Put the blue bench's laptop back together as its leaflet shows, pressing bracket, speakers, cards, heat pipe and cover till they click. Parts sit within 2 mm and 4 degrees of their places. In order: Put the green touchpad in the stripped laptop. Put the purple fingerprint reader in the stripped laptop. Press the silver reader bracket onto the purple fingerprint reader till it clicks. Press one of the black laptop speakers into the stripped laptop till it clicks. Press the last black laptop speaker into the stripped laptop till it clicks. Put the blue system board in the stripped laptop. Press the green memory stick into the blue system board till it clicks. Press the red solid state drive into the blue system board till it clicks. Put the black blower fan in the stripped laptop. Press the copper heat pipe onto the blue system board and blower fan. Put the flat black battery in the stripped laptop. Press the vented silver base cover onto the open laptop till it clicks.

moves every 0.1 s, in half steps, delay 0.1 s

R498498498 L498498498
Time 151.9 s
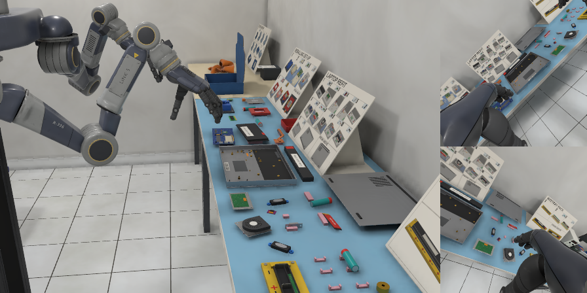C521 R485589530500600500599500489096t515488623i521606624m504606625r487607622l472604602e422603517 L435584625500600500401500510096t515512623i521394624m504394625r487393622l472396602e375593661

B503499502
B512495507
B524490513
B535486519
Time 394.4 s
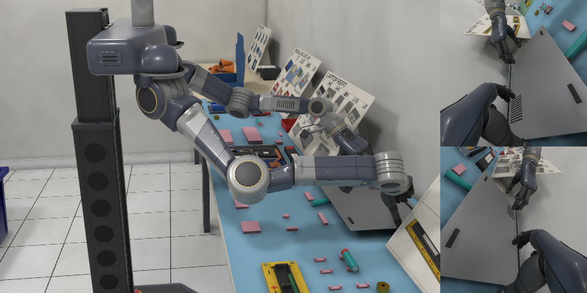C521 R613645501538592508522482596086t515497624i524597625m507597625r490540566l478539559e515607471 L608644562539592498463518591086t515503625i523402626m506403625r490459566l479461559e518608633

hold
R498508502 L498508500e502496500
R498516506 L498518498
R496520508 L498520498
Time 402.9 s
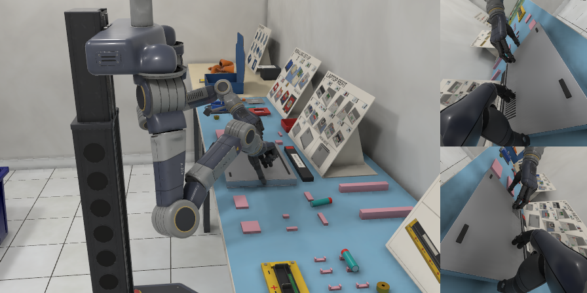C521 R537648570537593507522483596074t518509626i524597625m507597625r490540566l478539559e473640487 L532648633539592498463517591075t518492626i523402626m506403625r490459566l479461559e433628660

R498512494t502500500 L498510502t502498500e489476525
R498508498t500496500 L498506498t500502500e493484516
Rt499493499 L498504498t499505500i501501500
Rt497490499 Lt499507499
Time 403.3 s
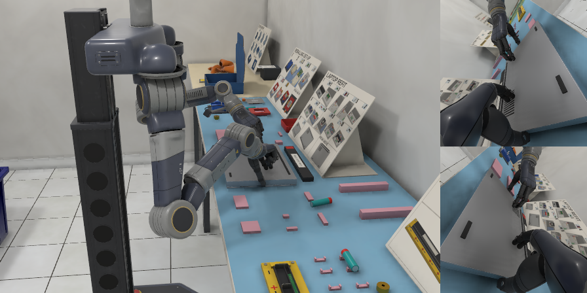C521 R537650569537592508522482596074t520509626i523598625m507597625r490540566l478539559e472638484 L532649634539592498463518591073t519491626i523402625m506403625r490459566l479461559e432624664

Rt496489498 Lt497510499
R498502498i501499500 L498500500t497509499
R498494496 L498492502t497507499i502501500
R498480490t499495500i502502500m500503500 L496478506t499507499i502497500m500496500
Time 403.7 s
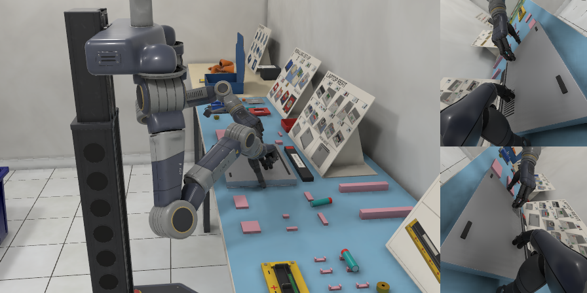C521 R537650569537593508523482596085t516498624i523598625m507597625r490540566l478539559e472638484 L532649634539592497463518591084t516501625i523402625m506403625r490459566l479461559e431624664

R493462480t499490499i501506500m500509500 L489460515t499510498i500495500m500491500
R488450469500500498500i500506500 L481448527
R478442453i499504499e497492480 L472442539t500505499i499495499e498502494
R471442443t500499500i499502499e491488474 L462442548e508534466
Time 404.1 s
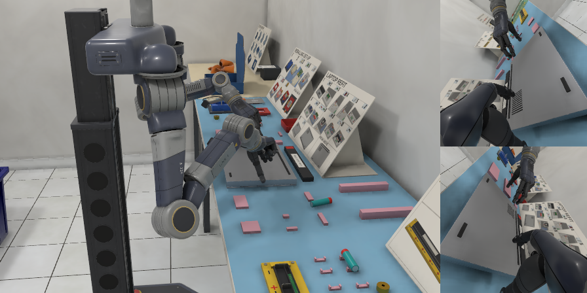C521 R535641564538592508522482596096t515488623i524604625m507605625r490540566l478539559e474638483 L529640639539592498463517591096t515511623i524397625m507395625r490459566l479461559e431621667

R471448443e493486472 L460448546e515532469
R474456451e495486474 L466456540e515516487
R480468465e497490482 L475468529e512506497
R489480479e502494490 L485480517e508502502
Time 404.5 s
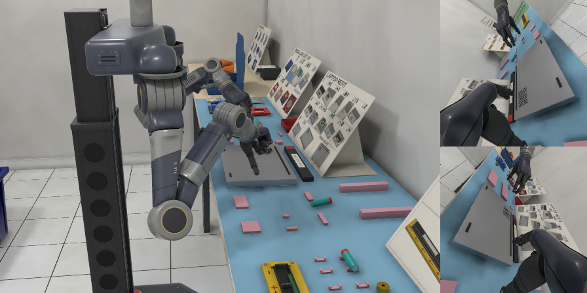C521 R529630553538592508522482596096t515488623i523601626m507606625r490540566l478539559e471635477 L521629649539592498463518591096t515512623i524394624m506394625r490459566l479461559e433626662

R493490488e502496496 L492490508e506500502
Re502498498
hold
hold
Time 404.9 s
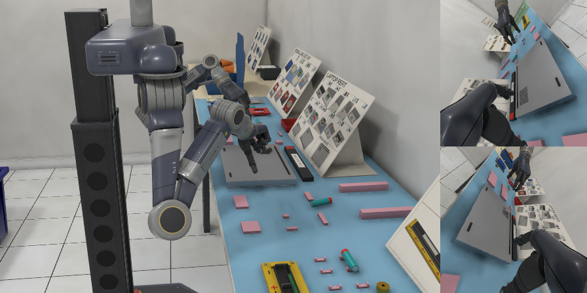C521 R528628551537592508523483596096t515488623i523601626m507606625r490540566l478539559e471634475 L520627651539592498463518591096t515512623i524394624m506394625r490459566l479461559e434627662

L498498498
hold
R500500498
L498498496
R498500498
hold
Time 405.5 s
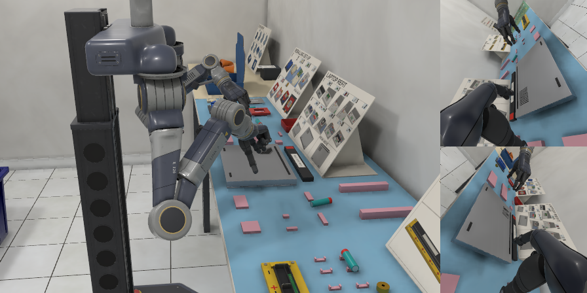C521 R529628551537592508523483596096t515488623i523601626m507606625r490540566l478539559e471634475 L520627650539592498463518591096t515512623i524394624m506394625r490459566l479461559e434627662

hold
hold
hold
R498500498
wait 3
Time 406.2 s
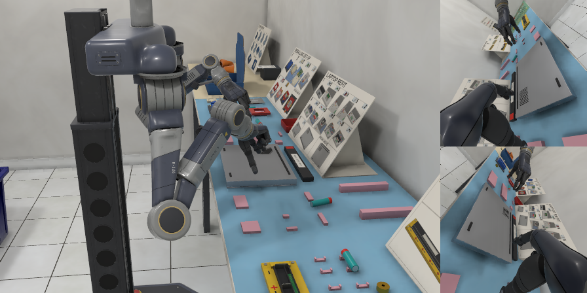C521 R528628551537592508523483596096t515488623i523601626m507606625r490540566l478539559e471634475 L520627650539592498463518591096t515512623i524394624m506394625r490459566l479461559e434627662

hold
hold
hold
hold
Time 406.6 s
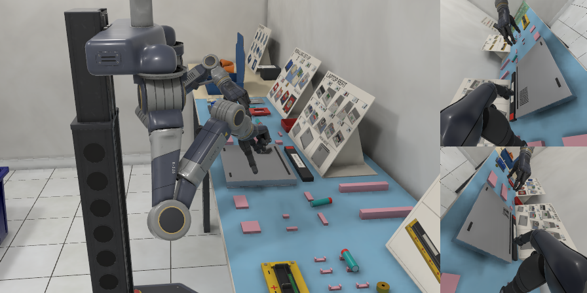C521 R529628551537592508523483596096t515488623i523601626m507606625r490540566l478539559e471634475 L520627650539592498463518591096t515512623i524394624m506394625r490459566l479461559e434627662

hold
hold
hold
hold
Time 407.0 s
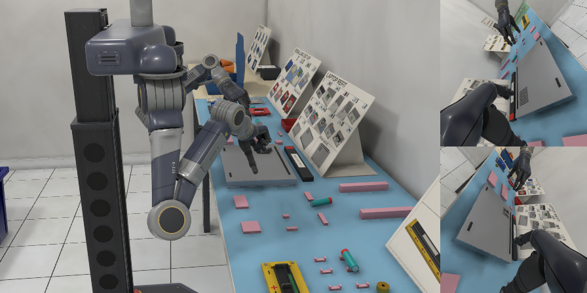C521 R529628551537592508523483596096t515488623i523601626m507606625r490540566l478539559e471634475 L520627650539592498463518591096t515512623i524394624m506394625r490459566l479461559e434627662

done
